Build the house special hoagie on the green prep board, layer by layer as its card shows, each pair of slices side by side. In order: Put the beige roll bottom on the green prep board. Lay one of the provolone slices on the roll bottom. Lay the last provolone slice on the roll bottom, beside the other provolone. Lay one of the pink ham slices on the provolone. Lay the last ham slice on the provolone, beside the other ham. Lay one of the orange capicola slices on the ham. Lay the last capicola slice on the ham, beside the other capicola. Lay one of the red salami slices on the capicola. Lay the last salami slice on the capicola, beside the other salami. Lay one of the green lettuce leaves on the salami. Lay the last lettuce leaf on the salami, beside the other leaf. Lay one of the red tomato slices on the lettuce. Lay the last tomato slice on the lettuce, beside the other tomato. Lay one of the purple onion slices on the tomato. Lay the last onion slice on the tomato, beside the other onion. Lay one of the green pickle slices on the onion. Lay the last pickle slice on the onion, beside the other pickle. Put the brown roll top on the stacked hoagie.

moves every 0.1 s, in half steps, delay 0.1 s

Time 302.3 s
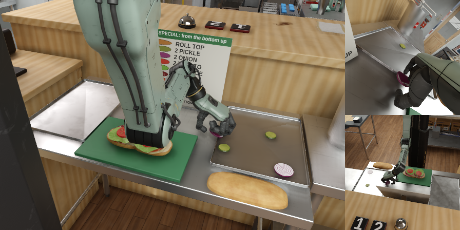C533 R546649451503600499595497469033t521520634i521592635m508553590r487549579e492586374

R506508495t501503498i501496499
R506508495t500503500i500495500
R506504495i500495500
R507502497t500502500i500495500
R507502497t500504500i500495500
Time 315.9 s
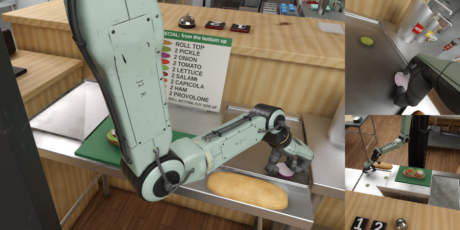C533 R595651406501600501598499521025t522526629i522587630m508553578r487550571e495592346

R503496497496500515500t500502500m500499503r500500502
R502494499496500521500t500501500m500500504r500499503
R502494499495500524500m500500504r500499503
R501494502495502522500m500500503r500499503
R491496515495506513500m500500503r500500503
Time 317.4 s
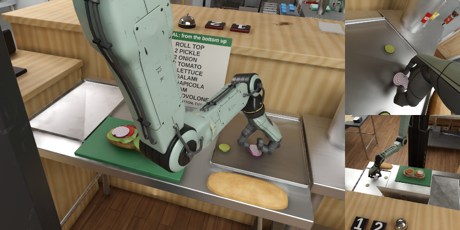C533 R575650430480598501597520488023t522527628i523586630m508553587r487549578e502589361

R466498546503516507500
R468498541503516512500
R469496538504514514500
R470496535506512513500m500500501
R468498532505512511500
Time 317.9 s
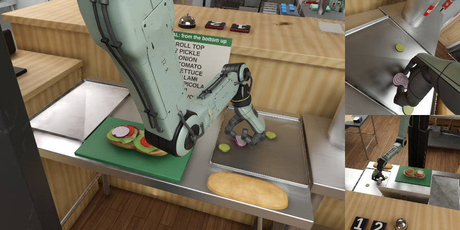C533 R565649443471595509592530473023t522527628i523586630m508553588r487549578e504586370

R463498525
R460496518
R461498511
R466500511
R481500506
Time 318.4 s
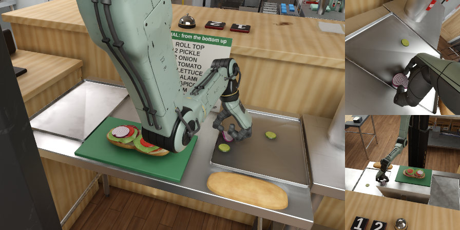C533 R555648447470595510590532471023t522527628i523586630m508553588r487549578e502586371

hold
hold
R500498500i500500501
R497496503t499498503i499502503r500499501
R494492505t498495505i498505506m500500501
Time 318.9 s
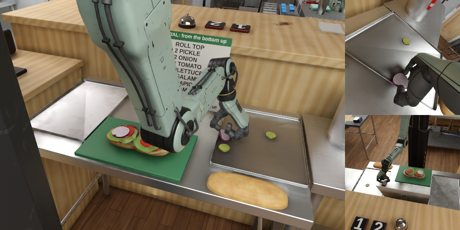C533 R554648448469595510590532471023t522527628i523586630m508553588r487549578e501586371

R490488507t497493506i498507507r500500502
R485490507t497494505i499506505
R479496507
R475502507498500495500t499498502
R473506508493500485500i499500500
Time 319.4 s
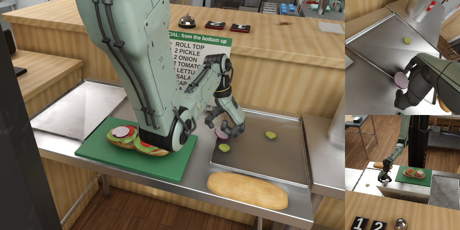C533 R550646450470595510590532471036t518519636i521595638m508553589r487549580e500586372

R474508510491500475500t501499500
R477510508490500467500t502500500
R485512505488500464500
R492512501490500467500
R496506502494500481500
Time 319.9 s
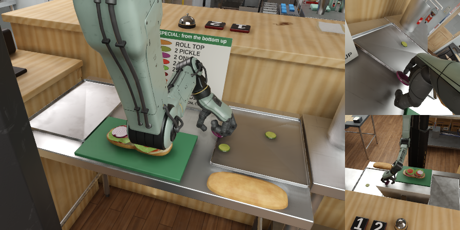C533 R545649451500600500595500469036t520518637i520595638m508553589r487549580e492586374

hold
hold
R502500499500500500500
hold
Rt500501497i500499497
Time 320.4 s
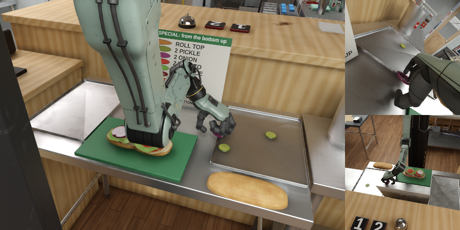C533 R545649451503600499595497469036t520518637i520595638m508553589r487549580e492586374

R504504498t502505492i502495492
R507506497499500498500
R508508494t501504495i501495496
R506508495t500503498i500496499
R506506495i500495500
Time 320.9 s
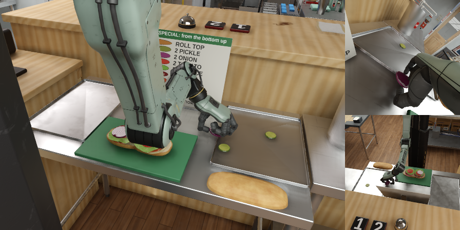C533 R547651450503600499595496469026t522524628i522588630m508553589r487549580e492586374

R506504495t501502500i501495500
R506504495t501503500i501495500
R507502497t500504500i500495500
R507500497t500504500i500495500
R507500497t500504500i501496500
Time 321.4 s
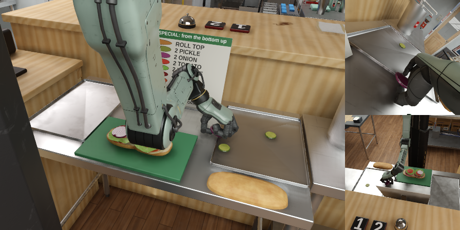C533 R549651449503600499595496469019t522529628i523580630m508553589r487549580e493586373

R507500497i501496500
R505500498t500503500i501496500
R505500498t500503500i500496500
R505500498t500504500i500496500
Rt500504500i500496500
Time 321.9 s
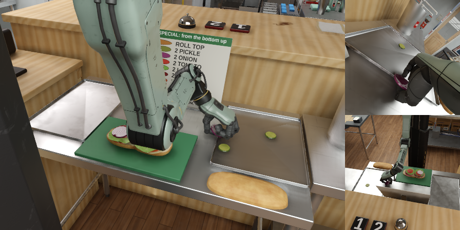C533 R551651449503600499595496469010t523534628i524574630m508553589r487549580e493586373

Rt499504500i500496501
Rt499504500i500496501
Rt500504500i501496500
R500500500i500495500
R502496499501500502500t500499500i500495500
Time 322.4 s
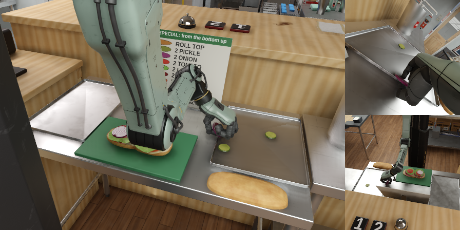C533 R551651449504600499595496469001t522539629i525567631m508553589r487549580e493586373

R502492499502500504500i500495500
R502490499502500505500i501495499
R502488499i501495499
R502490499501500502500t500504499i500499499m500500499r500500499
R500490500t500505499i500499499m500500498r500500497
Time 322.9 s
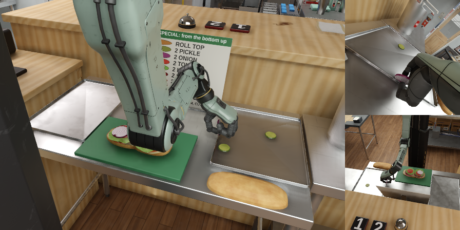C533 R551649448500600500595500469000t522539629i525561631m508553589r487549580e494587372

Rm500500497
R500498500m500500497r500500497
hold
hold
R500486500
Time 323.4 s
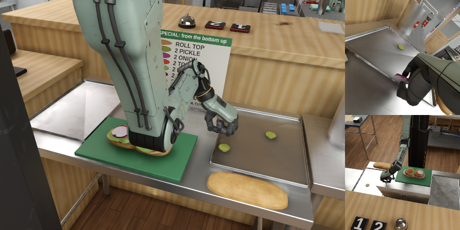C533 R551648448500600500595500469000t522541629i525562631m508553586r487549576e494587372

R500472500500498500500m500500499
R497466499500490500500
R495466498500480500500
R494466496500474500500
R494468496500474500500
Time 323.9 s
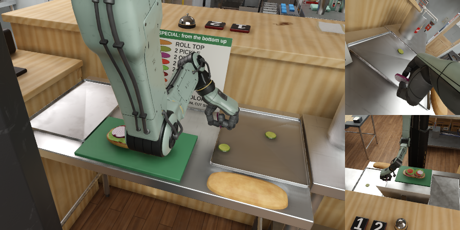C533 R550639448500600500598500482000t522541629i525562631m508553585r487549576e492588368

R492468497500474500500
R493468499500472500500
R493468499500474500500
R495470498500476500500
R495476498500480500500
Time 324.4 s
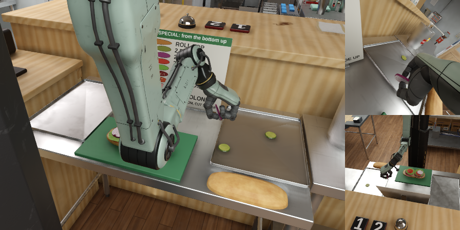C533 R548631448500600500600500505000t522541629i525562631m508553585r487549576e491590362

R497484497501486502500
hold
R500498500500498500500
hold
hold
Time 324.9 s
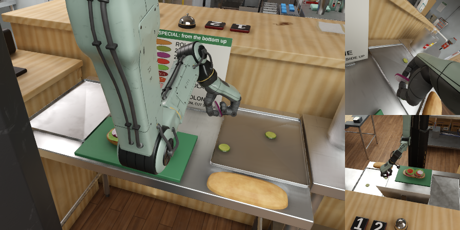C533 R548628447500600500599500514000t522541629i525562631m508553585r487549576e490591359

R488498497500496500500
R474498492500488500500
R457496487500480500500
R441492481500474500500
R430492477500468500500
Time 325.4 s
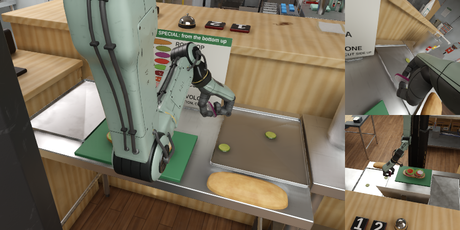C533 R539627444500600500596500528000t522541629i525562631m508553585r487549576e487592352

R423494475500466500500
R420498474500466500500
R419500475498466501500
R418500473500466500500
R419500475504466498500
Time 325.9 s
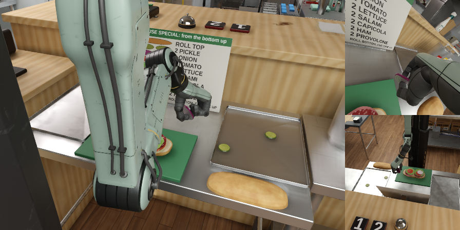C533 R519626438502600500584499554000t522541629i525562631m508553585r487549576e483593338

R420500474505468498500
R426502476505468498500
R436512479505470498500
R446524483504476500500
R468536488503486501500
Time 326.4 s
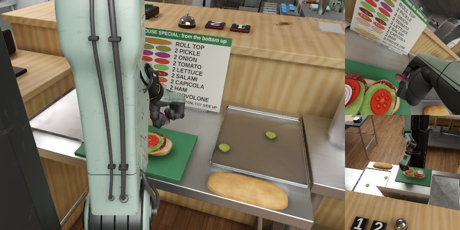C533 R499627432505600505564493576000t522541629i525562631m508553585r487549576e483592320

R489542494
R493538494
R492528493
R495514494
hold
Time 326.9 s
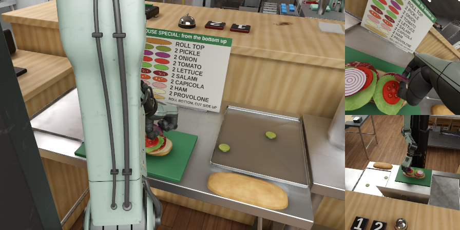C533 R495637430504600506561492579000t522541629i525562631m508553585r487549576e485591314

hold
hold
R499500498490500507500t501501501i500501501
R496498495482500513500t500491505i498513505m500500502r500500501
R493496494479500516500t498482507i496525507m500500503r500500503
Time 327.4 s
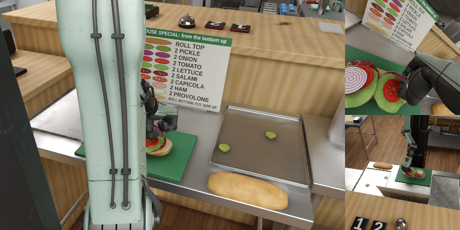C533 R495636429500600500561501579001t522539630i525566633m508553585r487549576e484591317

R490494493479500516500t496480507i496526506r500500504
R492492493479500516500t497486503i497519502m500500503
R494492492481500515500t499493501
R492490493487500510500
R492488493
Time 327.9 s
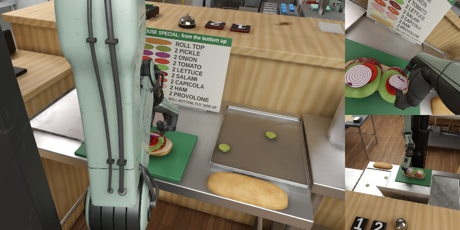C533 R492635426487598484560521577036t518518637i520594638m508553589r487549580e482593325

R491482495505500496500t501500500
R492476493511500491500
R492474493518500486500t501500500
R496474495519500485500
R497482497513500490500
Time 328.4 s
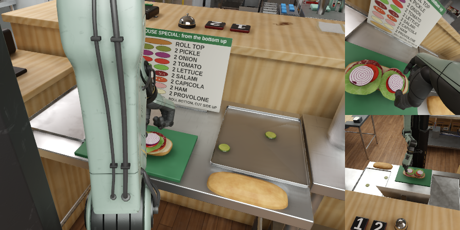C533 R490629425494600492561510578037t520518637i520595638m508553589r487549580e483592321

hold
hold
hold
R517500503500498500500t501502497i501498497
R538498507502496499500t502505492i502495492
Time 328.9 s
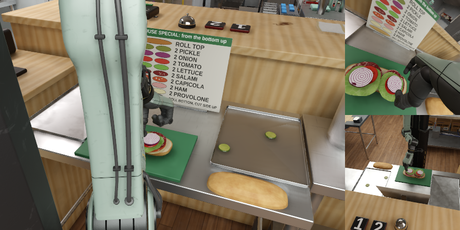C533 R492627425497600496561505579036t520518636i520594637m508553589r487549580e484591318

R563498513502496499500t500503500i500497500m500500499r500500499
R581498519502494499500t500500499i500500499m499500500r500499500
R590500519504492498500t500500499i500500499
R593500517503492497500t501502499i501497497m500500499r500500499
R597504516503494497500t501501497i501499498m500500501r500501500
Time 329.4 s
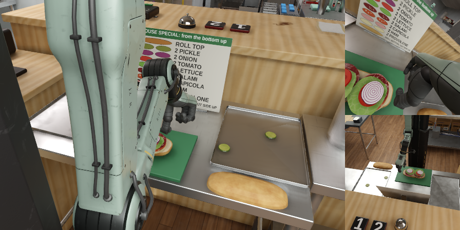C533 R510627429497600498556503583031t521522632i521591633m507553589r487548580e479592322

R602508513503494497500t500501500i500499500m501500500
R603516509503492497500t500499500i500501500m500500501r500500501
R602524507503492497500t499500500
R597532502503494497500t500502499i500498499m500500498r500500498
R590536499501494497500t500505499i500495498m500499496r500500496
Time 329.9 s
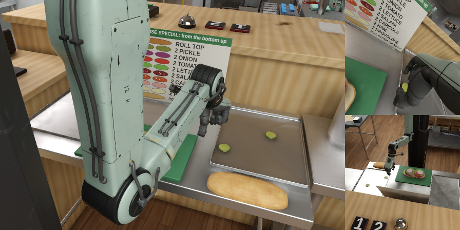C533 R541633432499600500550501587029t521523631i522589632m508553589r487549579e481593335

R570534499501494497500t501505499i501495498
R548526500t501498498i500503499m500500502r500500502
R526516499
R508506499
hold
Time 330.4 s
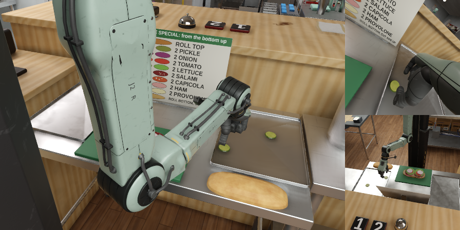C533 R553639432500600500547500588028t522523629i522590630m508552589r487549579e485593340

R500498500500500500500
hold
R500500500
R497510499
R497522499
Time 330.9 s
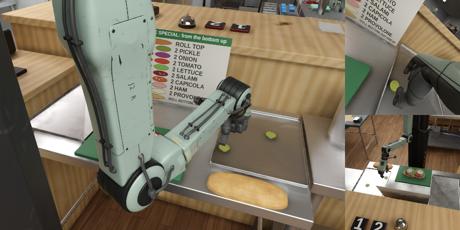C533 R553639432500600500547500588029t522523629i522590630m508552589r487549580e485593340

R497540499
R497554497
R497552497
R497538499502500499500
R498522501
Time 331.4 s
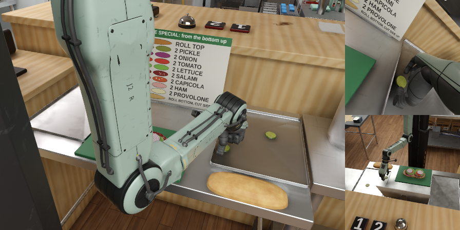C533 R552650431499600500547500588029t522523629i522590630m508552589r487549580e484593339

hold
R499506498i500500501
hold
hold
Rt500504500i500496501
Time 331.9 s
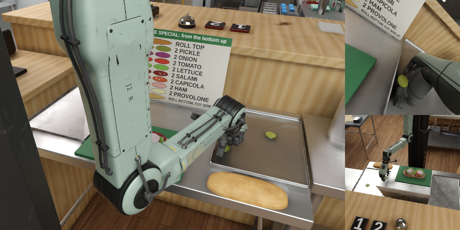C533 R552651432500600501547499588029t522523628i522590629m508552589r487549580e484593339

Rt500505500i500495501
hold
Rt500504500i500496501
Rt500500501i500499500
Rt500502500i500497500m500500498r500500498
